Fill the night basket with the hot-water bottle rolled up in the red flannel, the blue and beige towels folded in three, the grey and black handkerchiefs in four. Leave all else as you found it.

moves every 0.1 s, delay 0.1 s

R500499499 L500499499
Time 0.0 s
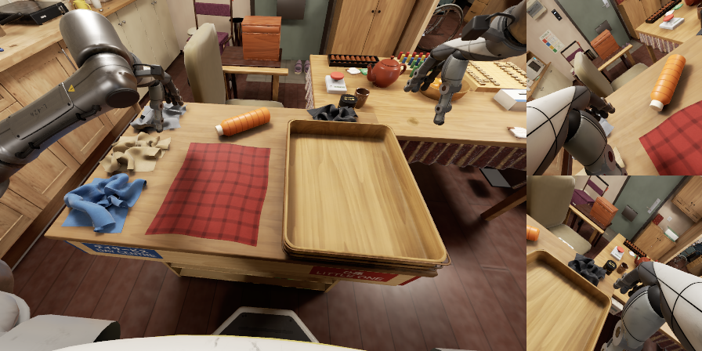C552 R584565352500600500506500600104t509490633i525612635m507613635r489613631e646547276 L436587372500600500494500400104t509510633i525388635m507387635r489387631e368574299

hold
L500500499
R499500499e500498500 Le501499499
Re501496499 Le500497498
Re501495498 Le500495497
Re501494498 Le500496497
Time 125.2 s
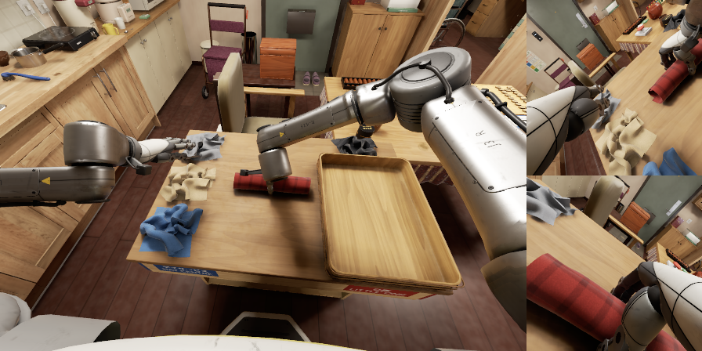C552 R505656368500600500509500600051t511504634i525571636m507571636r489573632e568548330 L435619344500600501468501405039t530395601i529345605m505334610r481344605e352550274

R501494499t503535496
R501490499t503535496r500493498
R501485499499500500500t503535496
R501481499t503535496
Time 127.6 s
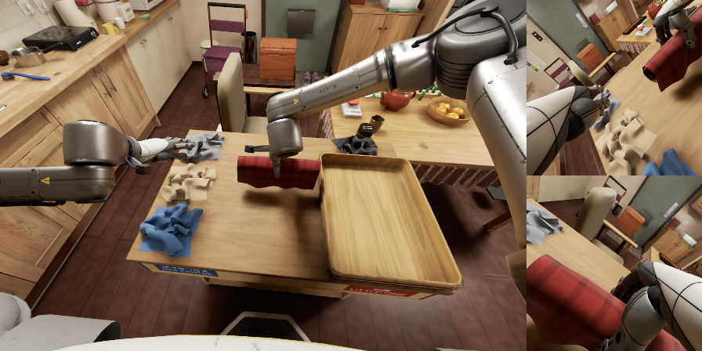C552 R510635369500600500509500600051t511505634i525572636m507571636r489573632e576531328 L435619344500600501468501405039t530395601i529345605m505334610r481344605e352550274

Rt503535496
Rt503535496
Rt503535496
Rt503535496
R501497498t503535496
R504494497t503535496
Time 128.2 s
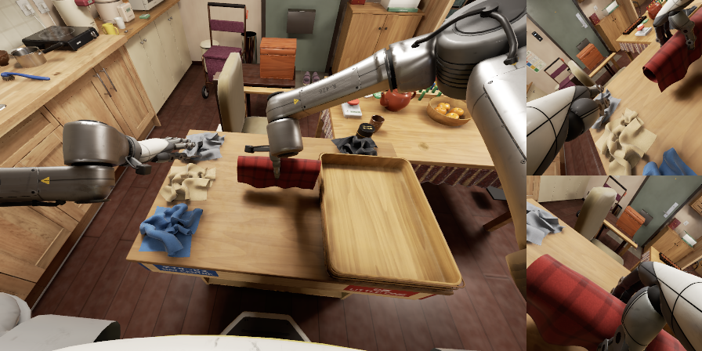C552 R510635369500600500509500600051t511505634i525572636m507571636r489573632e576531328 L435619344500600501468501405039t530395601i529345605m505334610r481344605e352550274

R508491496t503535496
R513487494t503535496
R516485492500499500500t503535496
R521484490t503535496
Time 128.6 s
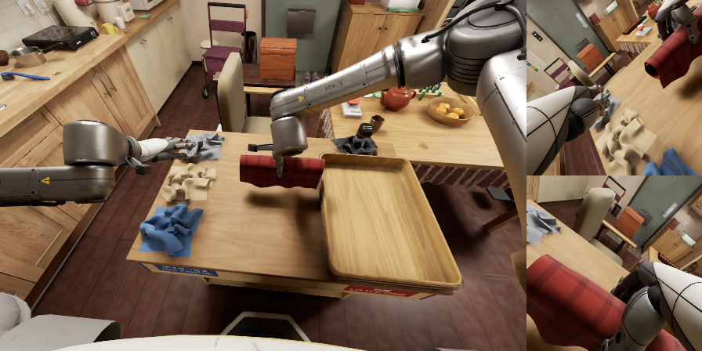C552 R514631367500600500509500600051t511505634i525572636m507571636r489573632e581527326 L435619344500600501468501405039t530395601i529345605m505334610r481344605e352550273

R525485488t503535496
R529489486t503535496
R530493485t503535496
R530495484t503535496
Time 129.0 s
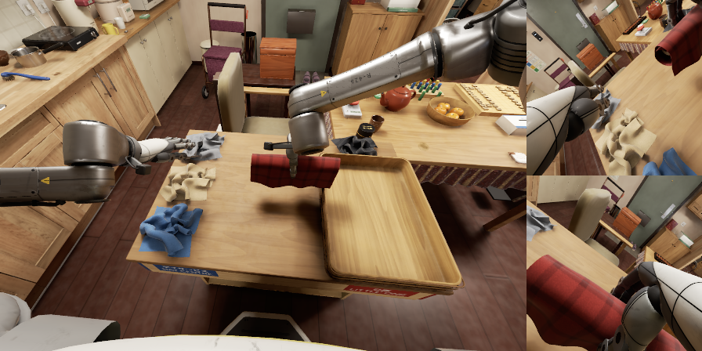C552 R525627362500600500509500600051t511505634i525572636m507571636r489573632e592522321 L435619344500600501468501405039t530395601i529345605m505334610r481344605e352550274

R529496484t503535496e521494489
R529496483t503535496e521494488
R529496483t503535496e523494486
R530497482t503535496e525496484
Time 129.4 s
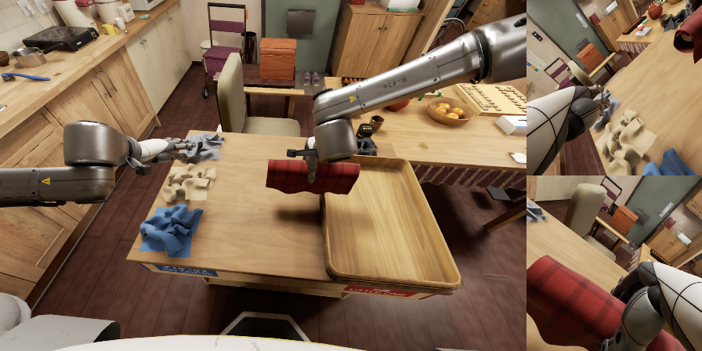C552 R537626356500600500509500600051t511505634i525572636m507571636r489573632e603520316 L434619344500600501469501405039t530395601i529345605m505334610r481344605e352550274

R530497482t503535496e525496483
R529497481t503535496e523496483
R528497482t503535496e523496482
R528497481t503535496e523497480
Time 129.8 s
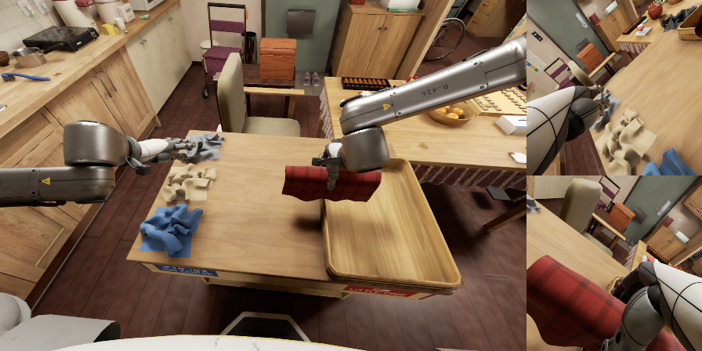C552 R550626349500600500509500600051t511505634i525572636m507571636r489573632e614518308 L434619344500600501468501405039t530395601i529345605m505334610r481344605e351550274

R528498481t503535496e523497479
R528498481t503535496e522498478
R527498481500499500500t503535496e521498477
R527498480t503535496
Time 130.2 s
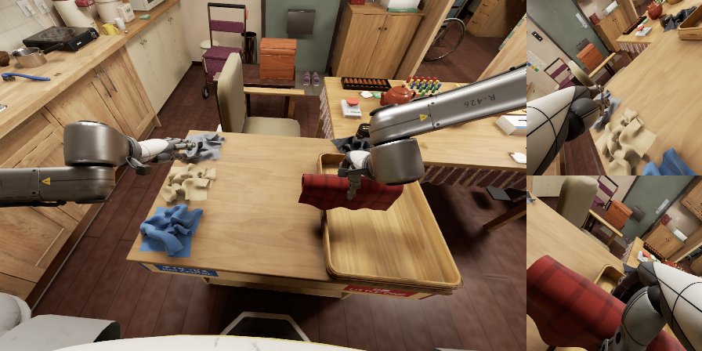C552 R562626341500600500508500600051t511505634i525572636m506571636r489573632e625517298 L434619344500600501468501405039t530395601i529345605m505334610r481344605e351550274

R527498479t503535496
R527500478t503535496
R526501479t503535496
R524501479t503535496
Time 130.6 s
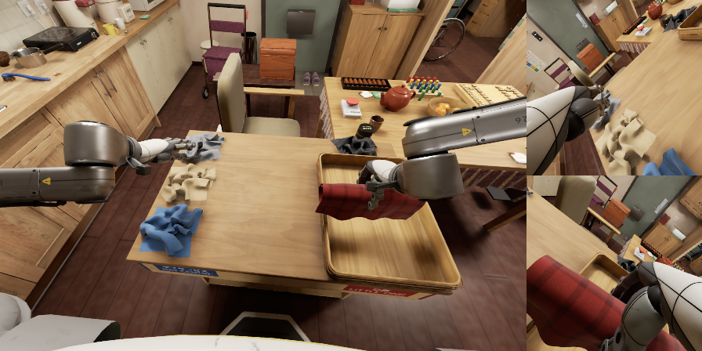C552 R573626333500600500508500600051t511505634i525572636m506571636r489573632e635517285 L434619344500600501468501405039t530395601i529345605m505334610r481344605e351550274

R522501480t503535496e520506469
R519501482t503535496e517508471
R517501484t503535496
R513500488t503535496
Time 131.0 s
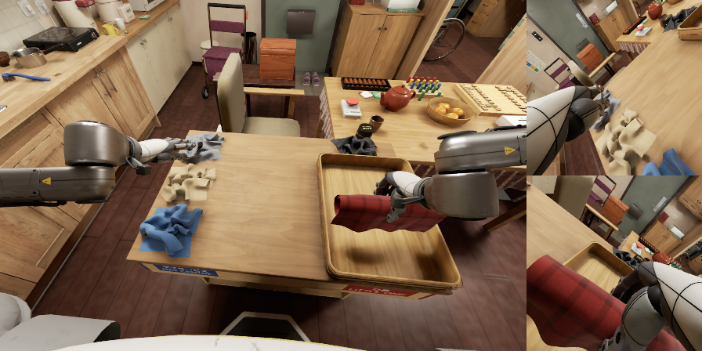C552 R583627325500600500508500600051t511505634i525572636m507571636r489573632e643520272 L434619345500600501468501405039t530395601i529345605m505334610r481344605e351550274

R508499491t503535496
R504499495t503535496
Rt503535496
Rt503535496
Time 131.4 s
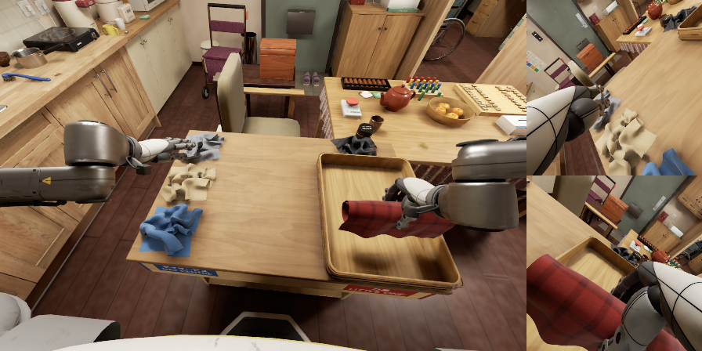C552 R586628322500600500508500600051t511505634i525572636m507571636r489573632e644520269 L434619345500600501468501405039t530395601i529345605m505334610r481344605e351550274

Rt503535496
Rt503535496
Rt503535496
R499498498t503535496
Rt503535496
R499498499t503535496
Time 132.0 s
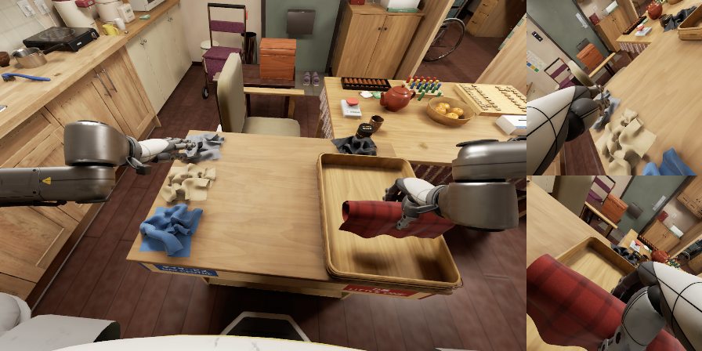C552 R586628322500600500508500600051t511505634i525572636m507571636r489573632e644520269 L434619345500600501468501405039t530395601i529345605m505334610r481344605e351550274

R499498499t503535496
Rt503535496
Rt503535496
Rt503535496
Rt503535496
Rt503535496
R500501500t503535496
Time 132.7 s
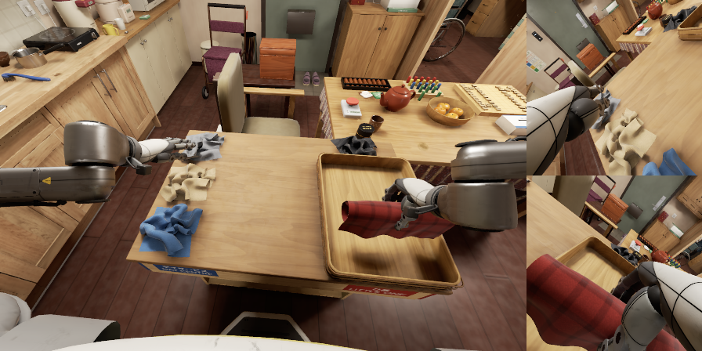C552 R586628322500600500508500600051t511505634i525572636m507571636r489573632e644520269 L434619345500600501468501405039t530395601i529345605m505334610r481344605e351550274

R500504501t503535496
R500506501500501500500t503535496
R500508501t503535496
R500511501t503535496
